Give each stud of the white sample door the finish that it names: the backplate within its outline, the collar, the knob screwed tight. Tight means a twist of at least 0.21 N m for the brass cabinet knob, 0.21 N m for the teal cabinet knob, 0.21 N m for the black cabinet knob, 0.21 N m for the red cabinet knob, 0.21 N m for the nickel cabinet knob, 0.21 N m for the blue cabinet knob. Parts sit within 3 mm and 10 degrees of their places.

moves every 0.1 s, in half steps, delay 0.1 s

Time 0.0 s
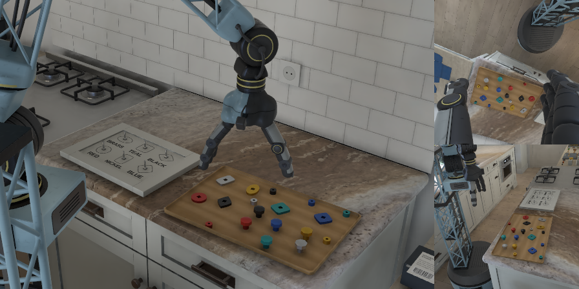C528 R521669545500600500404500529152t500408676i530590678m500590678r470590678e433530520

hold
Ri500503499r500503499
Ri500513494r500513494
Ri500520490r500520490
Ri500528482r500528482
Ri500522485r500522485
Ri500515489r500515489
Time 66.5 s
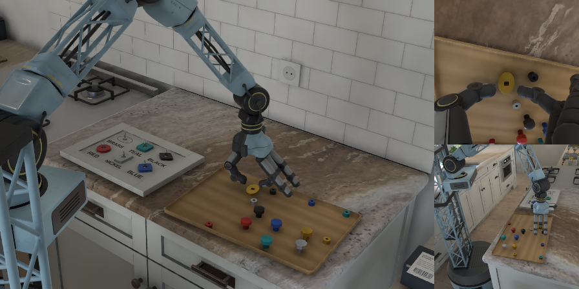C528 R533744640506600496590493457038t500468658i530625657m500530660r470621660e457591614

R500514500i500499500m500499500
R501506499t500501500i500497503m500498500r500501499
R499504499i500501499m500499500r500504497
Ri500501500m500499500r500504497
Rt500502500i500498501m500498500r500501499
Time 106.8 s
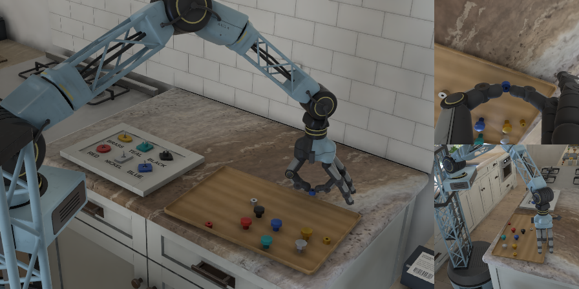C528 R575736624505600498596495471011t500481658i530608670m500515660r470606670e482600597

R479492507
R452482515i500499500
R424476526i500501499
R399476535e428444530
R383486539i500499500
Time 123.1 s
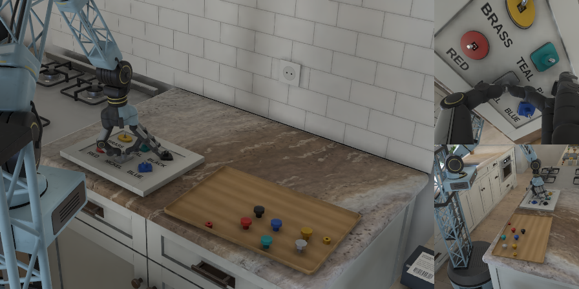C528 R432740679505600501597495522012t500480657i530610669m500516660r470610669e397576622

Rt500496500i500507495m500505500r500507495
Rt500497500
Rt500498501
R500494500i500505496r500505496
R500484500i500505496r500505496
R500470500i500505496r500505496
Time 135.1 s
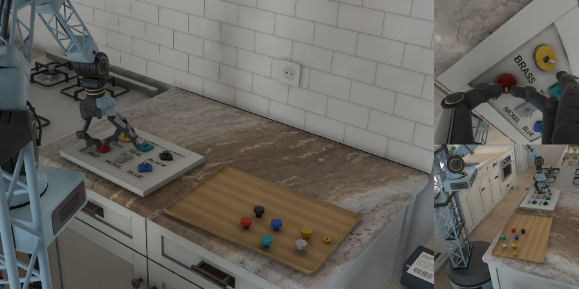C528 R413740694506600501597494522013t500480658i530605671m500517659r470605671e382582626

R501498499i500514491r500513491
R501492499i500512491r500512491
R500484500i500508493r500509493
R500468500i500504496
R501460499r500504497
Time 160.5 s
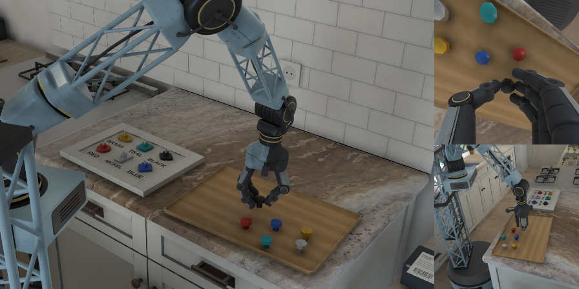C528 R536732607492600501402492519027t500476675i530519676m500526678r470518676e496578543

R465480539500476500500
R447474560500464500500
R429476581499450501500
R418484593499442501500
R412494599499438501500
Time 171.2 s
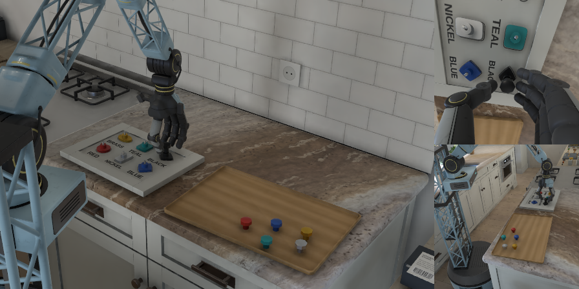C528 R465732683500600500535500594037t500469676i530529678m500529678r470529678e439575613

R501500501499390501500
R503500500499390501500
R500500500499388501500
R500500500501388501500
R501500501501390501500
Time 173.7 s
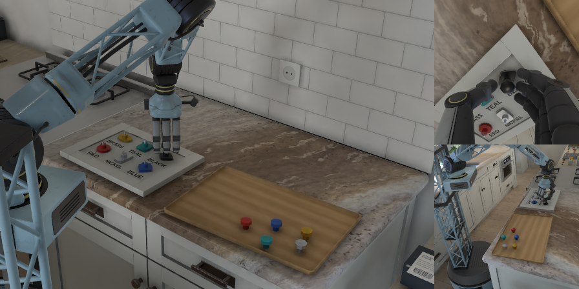C528 R465732683500600500511500401037t500469676i530529678m500529678r470529678e484595592

Rt500502500i500498500m500498500r500499500
R500498500500502500500t500505500i500495500m500494500r500495500
Rt500509500i500491500m500491500r500492500
Rt500510500i500495500m500497500r500490500
R499500501500502500500t500505500i500495500m500500499r500495500
R499502501500504500500t500499500i500495500m500501499r500495500
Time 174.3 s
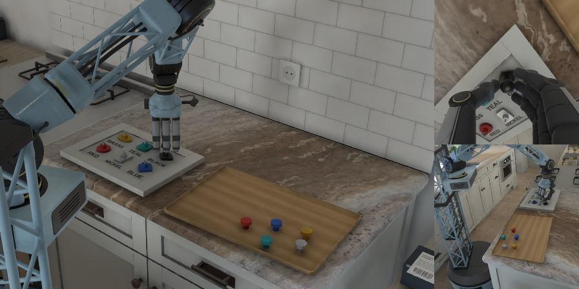C528 R465731683500600500509500400028t500476676i530522678m500527679r470520678e483594592

R500502500500512500500t500504498i500498499m500493498r500500499
R500500500500522500500t500507497i500497499m500490498r500499499
R500500500500542500500t500511496i500497498m500489498r500498498
R501500499500562500500
R501498499500582500500
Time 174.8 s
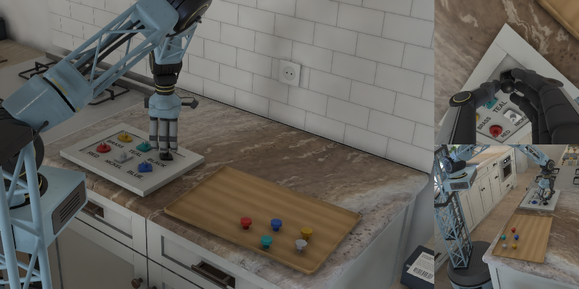C528 R465732683500600500481500402027t500477676i530517677m500527679r470518676e481592593

R501500499500592500500r500499500
R501500499501598499500
R501498499500600497500
R501500499499600499500
R501500499500602500500
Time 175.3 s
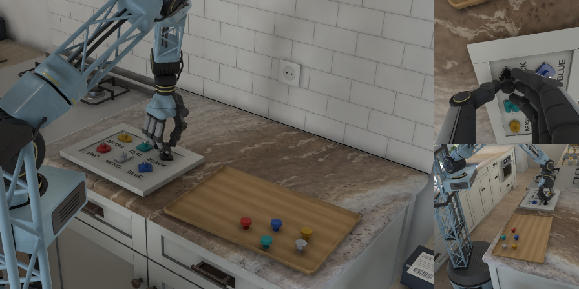C528 R466732683500600499413500450027t500477675i530516676m500527679r470517676e471585598

R500500497501604499500
R499500499501604499500
R499500499499604499500
R499500499499606499500
R499500499499608499500
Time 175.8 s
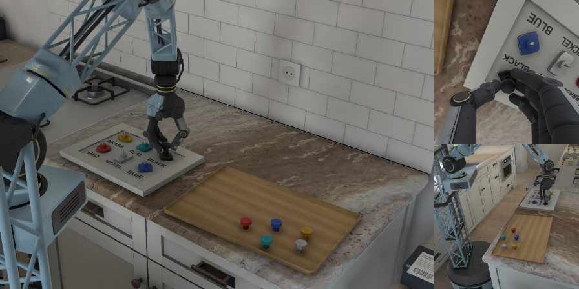C528 R466732683500600500408500540027t500477675i530516676m500527679r470517676e459579604

R499500499500608497500
R499500499501608499500
R499500499499608499500
R497500500499608499500
R499500501499610499500
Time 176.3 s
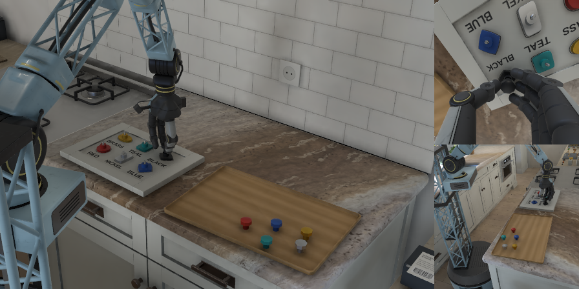C528 R465732682500600500481500598027t500477675i530516676m500527679r470517676e446576610

R497500500500612497500
R499500501499614499500e451498522
R499500501500614500500
R499500501500614500500
R499500501500614497500
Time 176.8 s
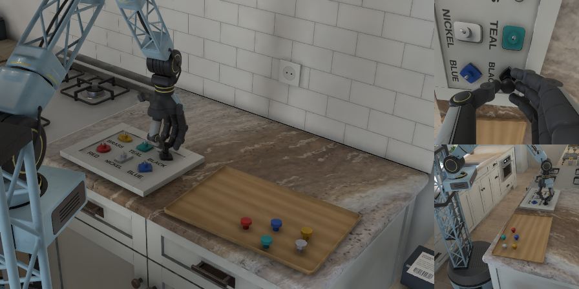C528 R465732682499600500573500569027t500477675i530516676m500527679r470517676e433575615

R500500503499612499500
R500500503499610499500
R501500501500610500500
R501500501500610497500
R501500501500608497500
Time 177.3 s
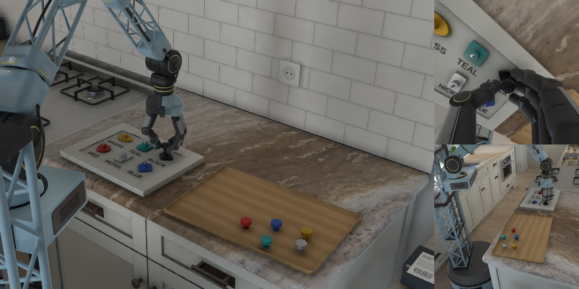C528 R464732683500600500597500477027t500477676i530516676m500527679r470517676e418578621

R501500501500608500500
R501502501500608500500
R503502500500606500500
R501500499500604497500
R501500499500604497500
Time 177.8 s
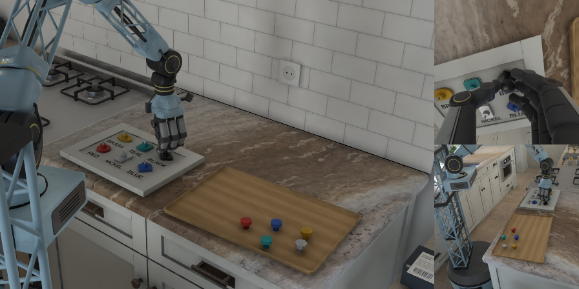C528 R465732684500600500537500407027t500477675i530516676m500527679r470517676e406583627

R501500499500602500500
R501502499500602500500
R501502499500600500500
R501500499500596497500
R501500499500590497500
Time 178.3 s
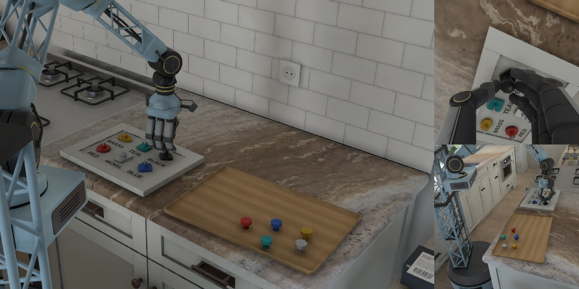C528 R465732684500600500451500413027t500477675i530516676m500527679r470517676e395589631

R501500499501570499500
R501500499500546500500
R499500499500522500500
R500500500500508500500
R499500499
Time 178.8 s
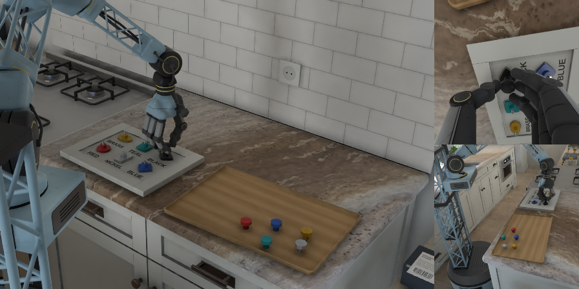C528 R465732684500600500422500437027t500477675i530516676m500527679r470517676e391593633

hold
Rt500508497
R499500499500496500500t500503499m500496499
R499500499500492500500t500499500m500501500
R499500499500480500500i500501500r500501500
R497500500500464500500i500502500m500501500r500502500
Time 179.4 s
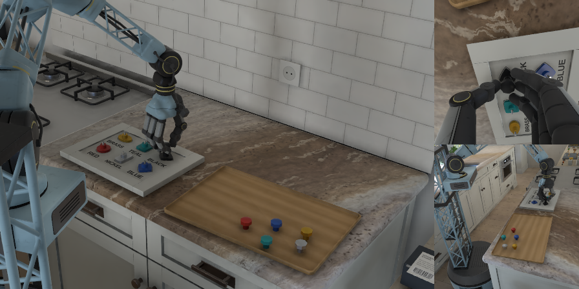C528 R465732683500600500425500434029t500475676i530516676m500528679r470517676e392592632

R497500500500440500500t500499500m500501500
R499500499500418500500t500498500i500503500m500503500r500503500
R499498499500406500500t500494500i500508501m500505500r500508501
R500498500499400501500t500494499i500509501m500503499r500509501
R500500500499398501500t500495500i500508501m500500499r500508501
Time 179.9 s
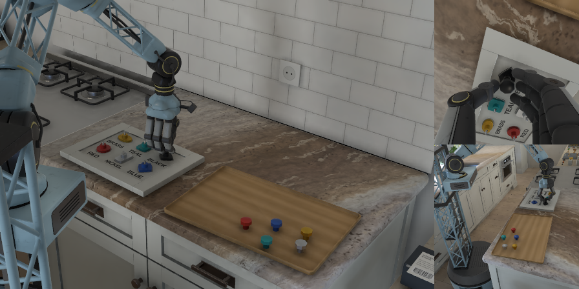C528 R465732683500600500479500402036t500471676i530522677m500531679r470522677e399586629

R500500500500400503500t500498500i500505501m500498499r500505501
R499498499500400503500i500503501m500498500
R500498497501396501500m500498500
R499500499500394500500
R500500497500394500500i500501500
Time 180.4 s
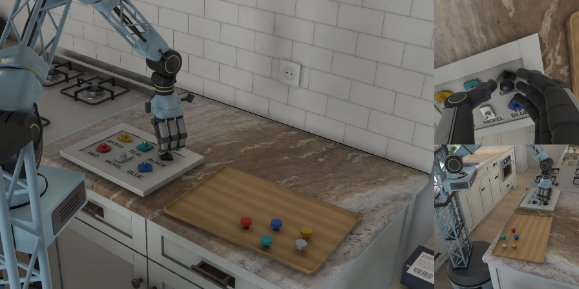C528 R465732683500600500565500424038t500468676i530528678m500530678r470528678e412580624

R500498500499394501500
R501498499500394503500
R501500499500392503500
R500500497500390503500
R499500499500388500500
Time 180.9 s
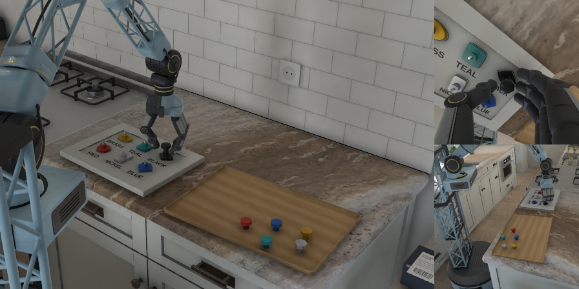C528 R465732683500600500600500510037t500468676i530529678m500529678r470528678e425576619

R501500499500390500500
R501500499499390501500
R503498500500390503500
R503498500500390503500
R501500499500390503500
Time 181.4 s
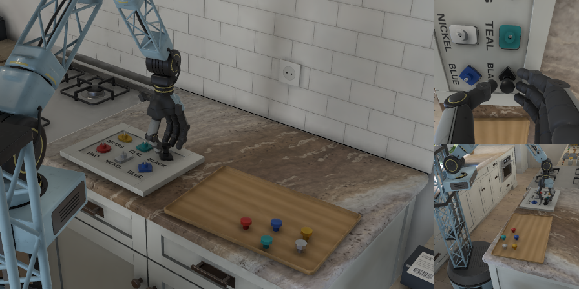C528 R465732683500600500546500589037t500468676i530529678m500529678r470528678e438575613

R500500500499390501500
R501500501500390500500
R503500500501390501500
R501500499500388503500
R501500499499390501500
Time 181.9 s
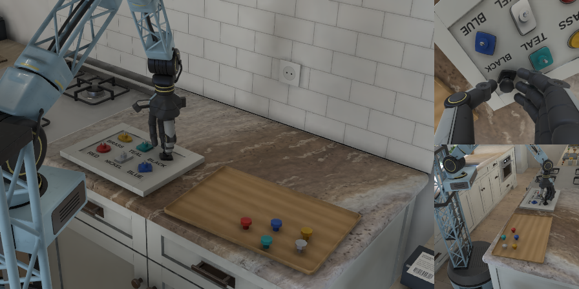C528 R465732683500600500452500588037t500468676i530529678m500529678r470528678e452577607

R500500503500392500500
R499500501500394500500
R501500501501394501500
R501500501500396503500
R500500500499398501500
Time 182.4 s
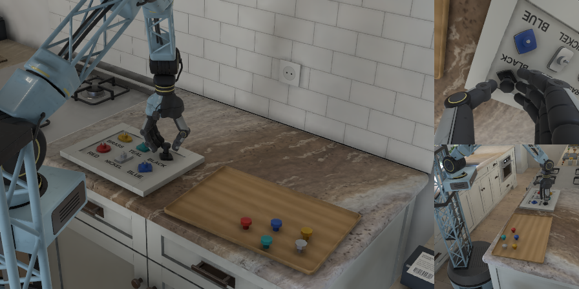C528 R466732683500600500401500510037t500468676i530529678m500529678r470528678e464582601

R499500501500398500500
R499502501501398501500
R499500501501400501500
R500500500500402500500
R497500500500402500500
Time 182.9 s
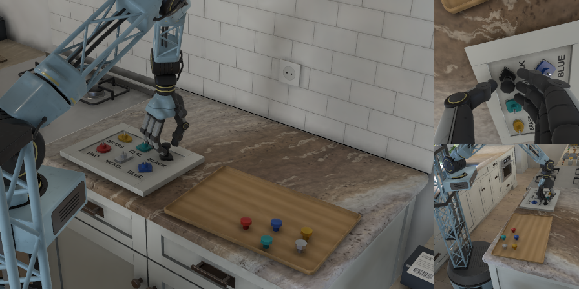C528 R465732683500600500430500428037t500468676i530529678m500529678r470528678e475588596

R497500500500404500500
R499500499500408500500
R499500501501420501500
R499502499499442501500
R500500500500466500500e517516491
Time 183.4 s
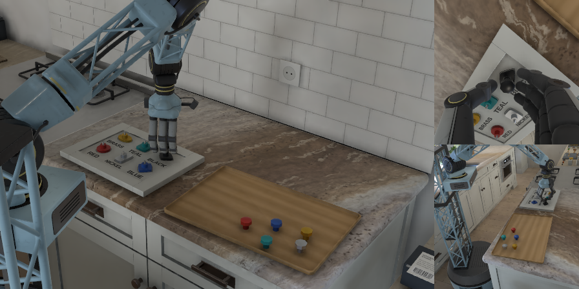C528 R465732683500600500502500400037t500468676i530529678m500529678r470528678e482594592

R500500500500486500500
hold
hold
hold
Rt500502500i500497500m500497500r500498500
Rt500506500i500494500m500493500r500494500
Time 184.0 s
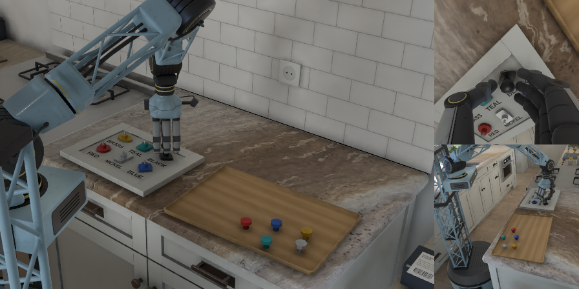C528 R465732683500600500512500401037t500469676i530529678m500529678r470528678e484595592

R499500501500502500500t500509500i500491500m500490500r500491500
Rt500504500i500501500m500499500r500498500
Rt500500499i500501500m500499499r500502500
R499500501500504500500t500503498i500501499m500497498r500502499
R500500500500512500500t500507497i500496499m500494498r500498499
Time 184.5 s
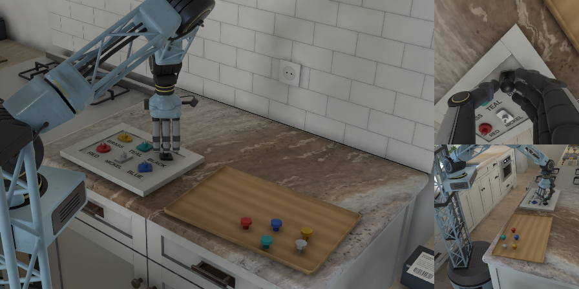C528 R465732683500600500510500400030t500474675i530525678m500527678r470524678e484595592

R500498500500522500500
R500500500500542500500t500507498i500495499m500492498r500496499
R500500500500564500500t500507498m500491498
R501498499500582500500r500497499
R501498499501592499500i500498500r500498500
